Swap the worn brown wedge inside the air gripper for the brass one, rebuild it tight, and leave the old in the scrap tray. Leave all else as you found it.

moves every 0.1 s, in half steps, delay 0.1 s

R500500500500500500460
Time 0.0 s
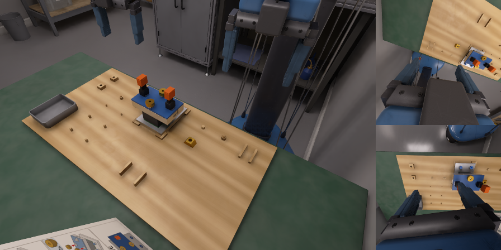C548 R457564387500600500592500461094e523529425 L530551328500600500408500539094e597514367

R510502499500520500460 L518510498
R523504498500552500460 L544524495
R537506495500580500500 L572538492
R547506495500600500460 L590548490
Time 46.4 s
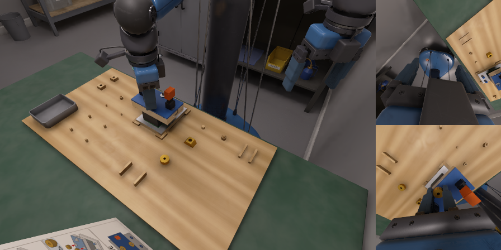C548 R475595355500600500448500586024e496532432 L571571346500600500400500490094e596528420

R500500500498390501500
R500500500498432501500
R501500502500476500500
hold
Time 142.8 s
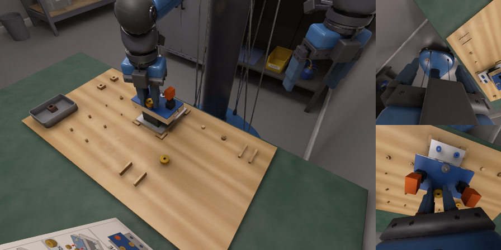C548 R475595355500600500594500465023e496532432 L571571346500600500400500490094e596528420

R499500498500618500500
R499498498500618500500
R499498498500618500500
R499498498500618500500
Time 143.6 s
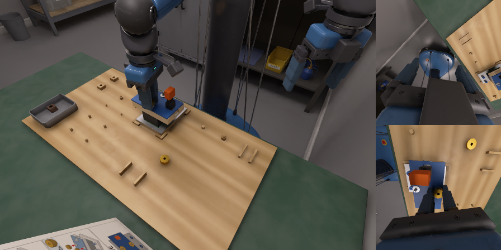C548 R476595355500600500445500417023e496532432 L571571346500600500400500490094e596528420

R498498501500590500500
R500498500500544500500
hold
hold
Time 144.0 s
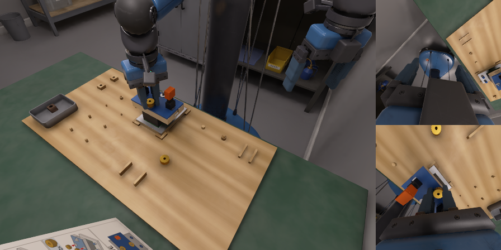C548 R475595355500600500410500456023e496532432 L571571346500600500400500490094e596528420

hold
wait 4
R500498500500500500514
R500498500500500500510
hold
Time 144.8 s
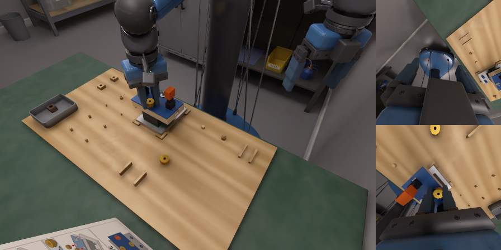C548 R475595355500600500410500456026e496532432 L571571346500600500400500490094e596528420

R499498503
R499498503500472500500
R501500502500426500500
R500500500500394500500
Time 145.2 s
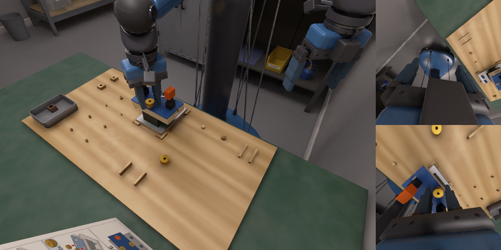C548 R475595355500600500414500449033e496532432 L571571346500600500400500490094e596528420

R500500500500384500500
R500500500500382500500
R500500500500382500500
R500500500500382500500
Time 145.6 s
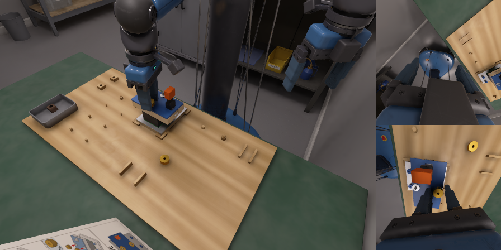C548 R475595355500600500482500402033e496532432 L571571346500600500400500490094e596528420

R500498500500382500500
R500498500500382500500
R500500500500382500500
R500500500500382500500
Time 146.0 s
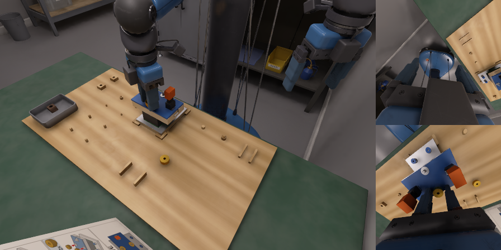C548 R475595355500600500574500432033e496532432 L571571346500600500400500490094e596528420

R500500500498382501500
R500500500498382501500
R501498502501382502500
R501498502501382502500
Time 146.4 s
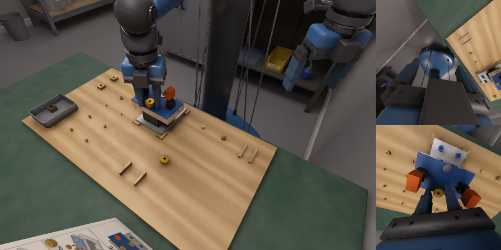C548 R475595355500600500599500515033e496532432 L571571346500600500400500490094e596528420

R500500500500384500500
R500500500500384500500
R500500500500382500500
R500500500500382500500
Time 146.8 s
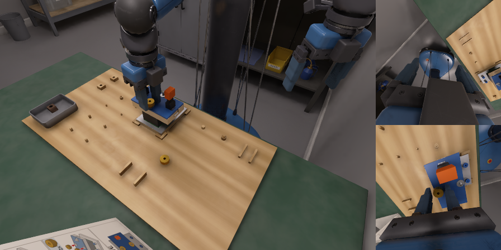C548 R475595355500600500550500587033e496532432 L571571346500600500400500490094e596528420

R500498500500382500500
R500498500500382500500
R500500500500382500500
R500500500500382500500
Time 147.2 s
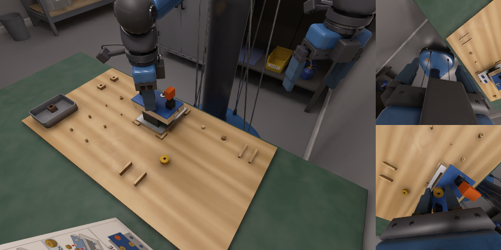C548 R475595355500600500463500593033e496532432 L571571346500600500400500490094e596528420

R500500500498382501500
R500500500498410501500
R501500502500456500500
hold
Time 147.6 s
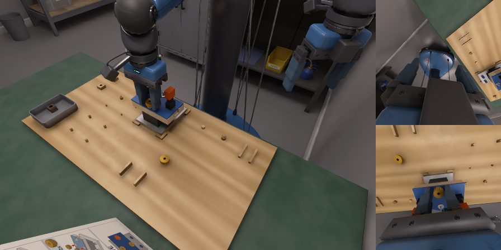C548 R475595355500600500410500544033e496532432 L571571346500600500400500490094e596528420

R500498500
hold
R500500500500502500467
hold
hold
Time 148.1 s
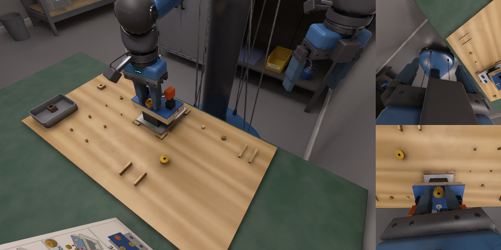C548 R476595355500600500410500543033e496532432 L571571346500600500400500490094e596528420

hold
hold
R500498500
R500498500500524500500
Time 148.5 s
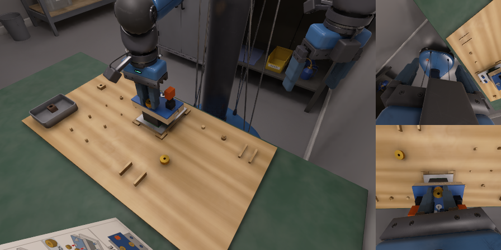C548 R475595355500600500410500543024e496532432 L570571346500600500400500490094e596528420

R500498500500570500500
R500498500500602500500
R500498500500612500500
R500498500500614500500
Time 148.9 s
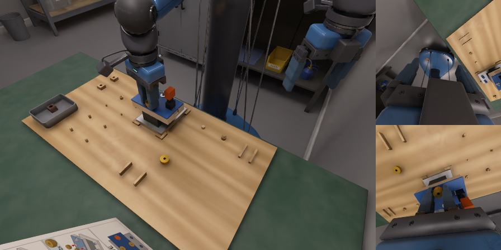C548 R475595355500600500447500585024e496532432 L571571346500600500400500490094e596528420

R500498500500612500500
R500498500500612500500
R500498500500612500500
R500498500500614500500
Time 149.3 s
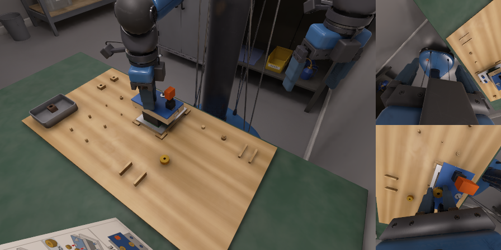C548 R475595355500600500529500596024e496532432 L571571346500600500400500490094e596528420

R500498500500614500500
R500498500500612500500
R500498500500612500500
R500498500500612500500
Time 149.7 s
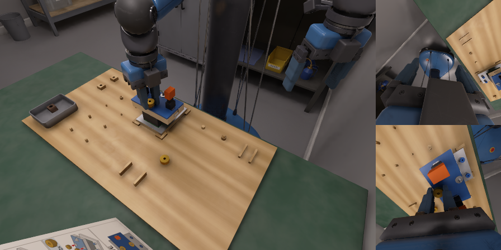C548 R475595355500600500591500540024e496532432 L571571346500600500400500490094e596528420

R500498500500612500500
R500498500500614500500
R500498500500614500500
R500498500500612500500
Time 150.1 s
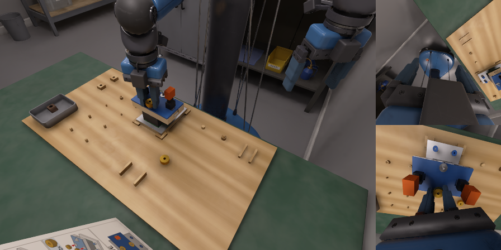C548 R475595355500600500594500467024e496532432 L571571346500600500400500490094e596528420

R500498500500612500500
R500498500500614500500
R500498500500614500500
R500498500500614500500
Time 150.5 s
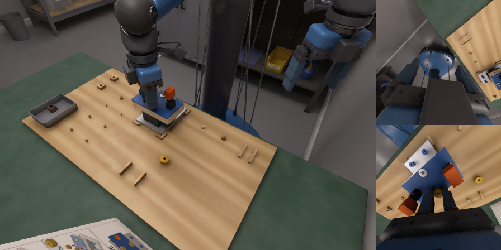C548 R475595355500600500527500404024e496532432 L571571346500600500400500490094e596528420

R500500500500614500500
R500500500500614500500
R500500500498616501500
R500500500500590500500
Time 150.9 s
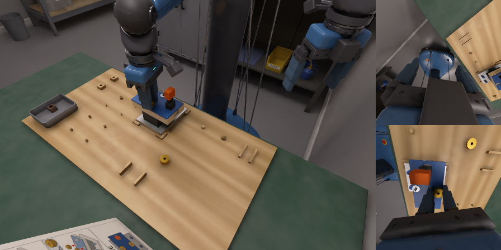C548 R475595355500600500446500416024e496532432 L571571346500600500400500490094e596528420

R500500500500544500500
hold
hold
hold
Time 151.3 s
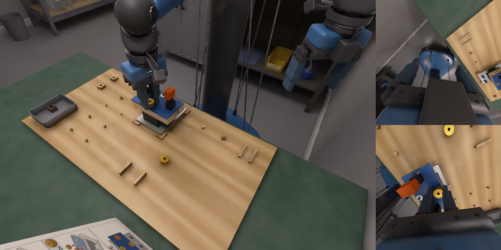C548 R475595355500600500424500435023e496532432 L571571346500600500400500490094e596528420

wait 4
R498502501500502500514
R498502501500502500510
hold
hold
hold
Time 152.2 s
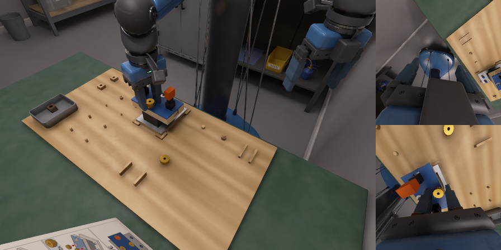C548 R475595355500600500423500436037e496532432 L571571346500600500400500490094e596528420

hold
hold
hold
R502488499500486500500
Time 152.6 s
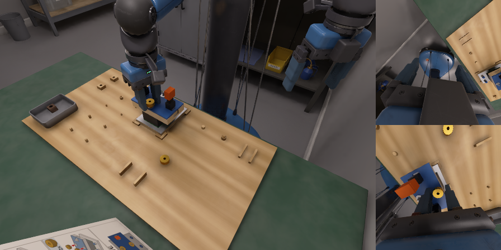C548 R475595355500600500423500436033e496532432 L571571346500600500400500490094e596528420

R502470499500458500500
R504464486500432500500
R512476467500412500500
R519494447500400500500
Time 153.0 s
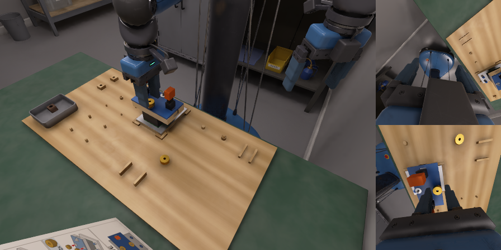C548 R477589352500600500461500408033e496532429 L571571346500600500400500490094e596528420

R522510434500396500500
R523518427500396500500
R524520426500398500500
R525518428500398500500
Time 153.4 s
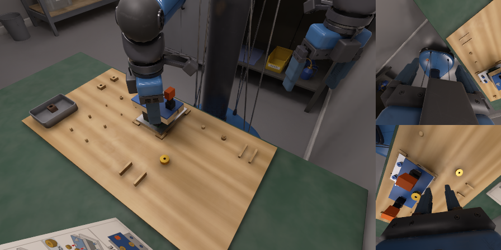C548 R482593336500600500537500407033e494530415 L571571346500600500400500490094e596528420

R524518431500396500500
R520528440500396500500
R513544459499398498500
R507552478497408499500
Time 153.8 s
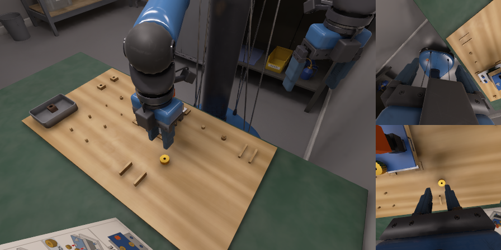C548 R486598324500600501588501453033e494526403 L571571346500600500400500490094e596528420

R503548494497426499500
R501534502500452500500
R499518503500478500500
hold
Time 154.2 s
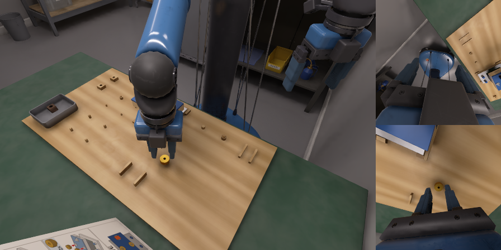C548 R486608323500600500600500499033e494524398 L571571346500600500400500490094e596528420

R500500500
hold
hold
R500512500
R500526500
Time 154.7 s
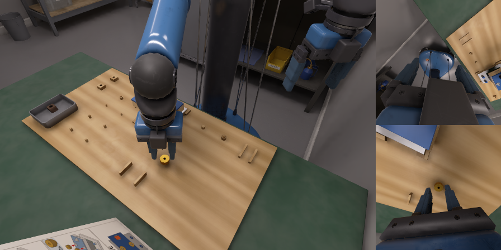C548 R486609323500600500600500499033e493523397 L571571346500600500400500490094e596528420

R500530500
R500526500
R500516500
hold
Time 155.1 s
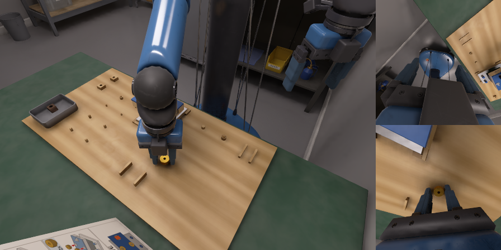C548 R486614322500600500600500499033e493522395 L571571346500600500400500490094e596528420

R500502500
hold
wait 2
R501500502500500500467
hold
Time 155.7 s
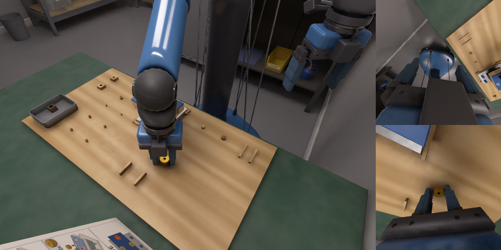C548 R486615322500600500600500499033e493522394 L571571346500600500400500490094e596528420

hold
hold
hold
hold
R497488504500486500500
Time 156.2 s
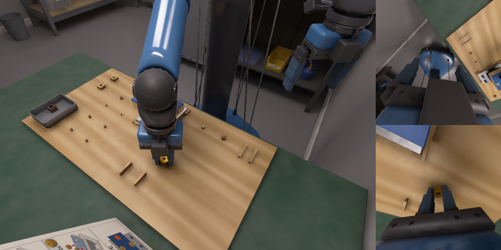C548 R486615323500600500600500499024e493522394 L571571346500600500400500490094e596528420

R490468507500460500500
R478450518498434501500
R462442536500414500500
R450442547500402500500
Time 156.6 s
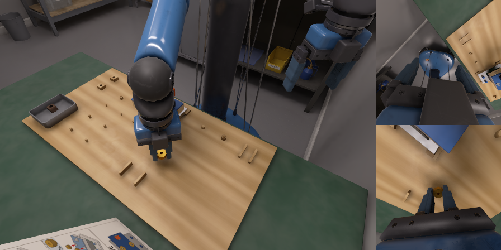C548 R483607326500600499593500535024e493526404 L571571346500600500400500490094e596528420

R446442549501400502500
R447444550501400502500
R452446550501398502500
R470456554501398502500
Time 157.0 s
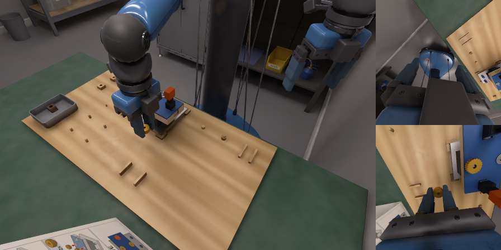C548 R472594336500600499543501590024e491530415 L570571346500600500400500490094e596528420

R493468560501398502500
R516480569501398502500
R536492573502400499500
R549498576502400499500
